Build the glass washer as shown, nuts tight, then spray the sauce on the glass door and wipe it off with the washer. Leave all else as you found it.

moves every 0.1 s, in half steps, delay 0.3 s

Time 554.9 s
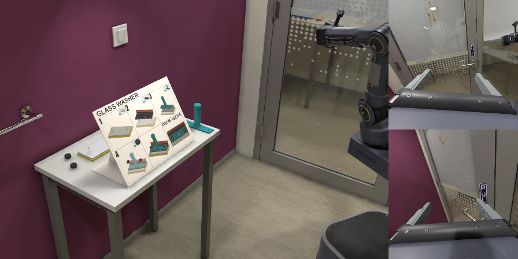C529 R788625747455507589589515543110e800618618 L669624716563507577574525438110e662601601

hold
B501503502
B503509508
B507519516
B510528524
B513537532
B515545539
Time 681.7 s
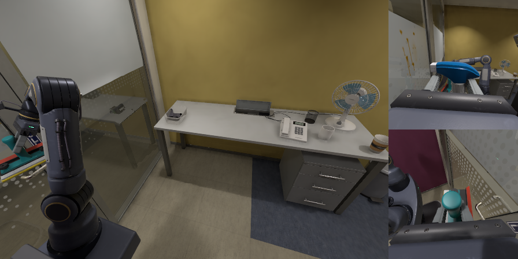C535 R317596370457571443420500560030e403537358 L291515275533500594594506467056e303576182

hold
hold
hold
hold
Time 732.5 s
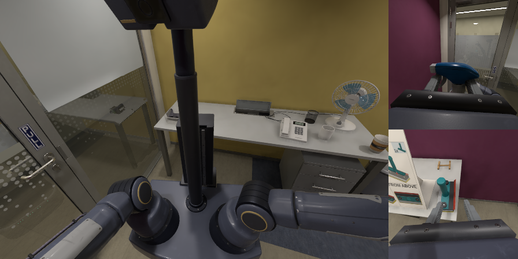C535 R481654192490569428401499512052e421583256 L521521242400500493493506600055e608579289

R438476589503500499500 L556498463500486500500
R439478587 L553498464500488500500
R450482571501500498500e455466555 L542498471500490500500
R464486551e467478541 L528498479500492500500
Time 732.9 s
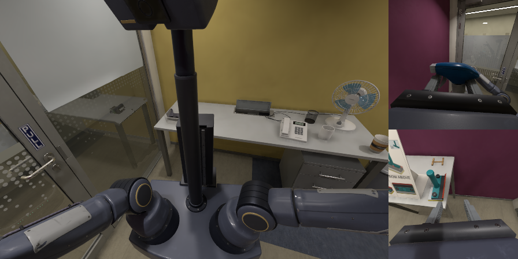C535 R468649210491570429401499511052e407573266 L534521233401501483483506598055e609578293

R480494528 L513498489
R491498511502500501500
hold
hold
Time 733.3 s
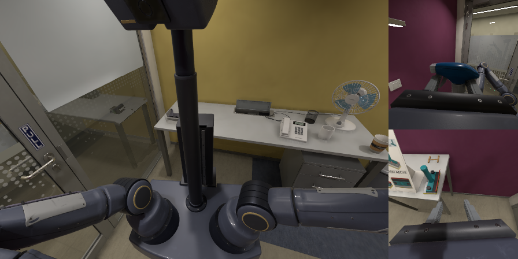C535 R459646223492570429401500511052e398565277 L542521227403501476476506597055e609578293

hold
hold
L497496505
L496496507
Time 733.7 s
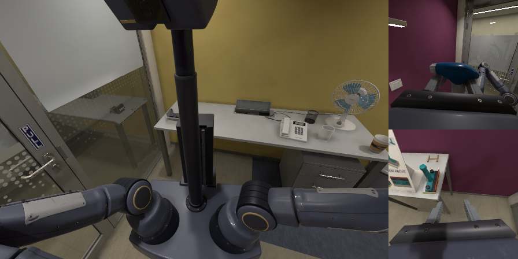C535 R459646223492571430401500511052e397565278 L542521227403501476476506597055e609578293

L496496507
hold
hold
hold
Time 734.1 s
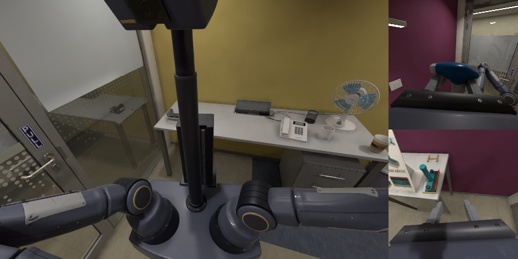C535 R459646223492571430401500511052e397565278 L542521227403501476476506597055e609578293

B499501502
B499501506
B498502510
B497503514
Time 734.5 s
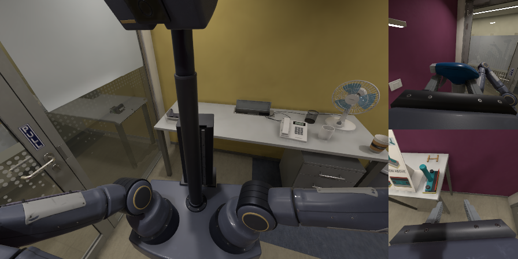C535 R459646223492571430401500511052e397565278 L542521227403501476476506597055e609578294

B497505518
B496506522
B495506526
B494507529
